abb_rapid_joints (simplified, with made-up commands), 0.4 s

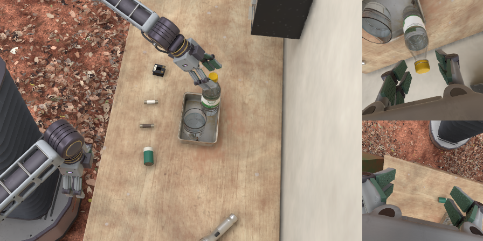R joints 92 57 -81 108 -86 100 -128, 534 -243 239, 0 0 -100, 0 100 0, 112. L joints 88 26 -86 62 -116 56 -144, 873 159 217, 66 -8 -74, 12 99 0, 66. Torso joints 398. Camera 871 -737 1528, -5 48 -88, 99 12 1
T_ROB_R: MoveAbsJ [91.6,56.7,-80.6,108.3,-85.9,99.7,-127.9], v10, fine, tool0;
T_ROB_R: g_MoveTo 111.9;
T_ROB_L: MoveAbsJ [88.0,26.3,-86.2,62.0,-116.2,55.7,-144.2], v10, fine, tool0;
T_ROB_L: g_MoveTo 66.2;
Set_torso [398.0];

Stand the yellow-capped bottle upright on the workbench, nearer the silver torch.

T_ROB_L: MoveAbsJ [87.6,25.7,-86.3,60.9,-116.4,54.8,-144.4], v20, fine, tool0;
T_ROB_L: g_MoveTo 24.8;
